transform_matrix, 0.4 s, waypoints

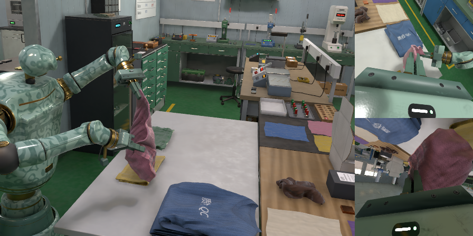R 611 -93 1037, 63 61 -48, -77 45 -46, 3. L 569 19 1213, 60 -49 -63, -60 -80 4, 3. Base. Camera 974 -1239 1599, -18 92 -34, 98 21 5
right matrix: 0.063 -0.771 0.634 0.611 -0.658 0.446 0.607 -0.093 -0.751 -0.455 -0.479 1.037; gripper: 0.003
left matrix: 0.521 -0.602 0.605 0.569 -0.351 -0.797 -0.491 0.019 0.778 0.044 -0.627 1.213; gripper: 0.003
base: 0.000 0.000 0.000

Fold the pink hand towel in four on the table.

right matrix: 0.031 -0.813 0.581 0.601 -0.773 0.349 0.530 -0.132 -0.634 -0.465 -0.618 1.064; gripper: 0.000
left matrix: 0.427 -0.689 0.585 0.566 -0.335 -0.722 -0.605 0.011 0.840 0.062 -0.540 1.199; gripper: 0.000
